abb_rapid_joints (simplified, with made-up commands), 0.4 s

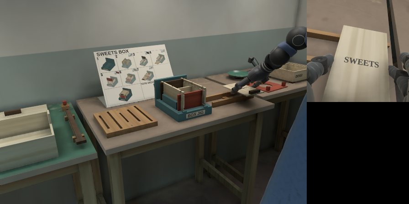R joints 118 75 -123 111 -44 -20 -158, 848 -553 75, 71 -1 -71, 7 -99 9, 115, tips 0 -57 179, 15 91 178, -15 70 179. Torso joints 543. Base. Camera -26 364 467, 84 -40 -35, -44 -89 -4
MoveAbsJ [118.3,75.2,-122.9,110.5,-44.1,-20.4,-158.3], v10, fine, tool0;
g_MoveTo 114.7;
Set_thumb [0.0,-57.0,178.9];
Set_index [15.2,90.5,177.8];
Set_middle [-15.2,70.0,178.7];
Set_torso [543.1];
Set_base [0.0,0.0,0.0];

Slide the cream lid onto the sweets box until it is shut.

MoveAbsJ [120.8,75.5,-121.3,121.5,-51.8,-25.2,-148.6], v300, fine, tool0;
g_MoveTo 100.2;
Set_thumb [0.0,-42.6,178.3];
Set_index [15.2,90.9,177.7];
Set_middle [-15.2,51.2,180.1];
Set_base [0.0,-0.1,0.0];
